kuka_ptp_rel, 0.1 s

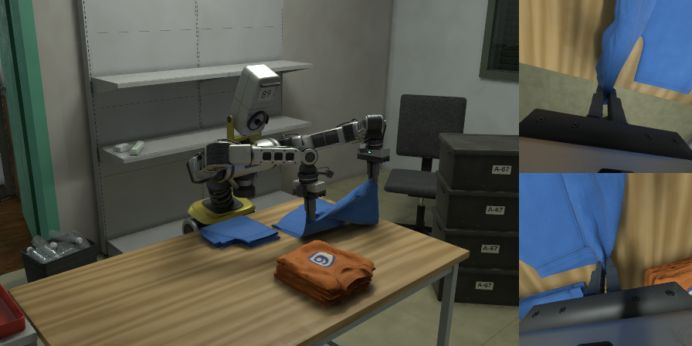R joints 118 23 -107 90 -71 82 -26, 479 -75 89, 13 0 -99, 99 -2 13, 5. L joints 111 36 -86 76 100 -106 -49, 513 214 164, 7 0 -100, -100 2 -7, 9. Torso joints 230. Base. Camera 1625 -1318 778, -71 63 -30, 66 75 0

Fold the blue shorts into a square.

R: PTP_REL {A1 1.54, A2 0.43, A3 -0.75, A4 2.24, A5 0.16, A6 -0.92, A7 1.37}
R: GRIP(5.6)
L: PTP_REL {A1 2.10, A2 1.79, A3 -1.21, A4 3.66, A5 1.85, A6 0.21, A7 1.90}
L: GRIP(7.0)
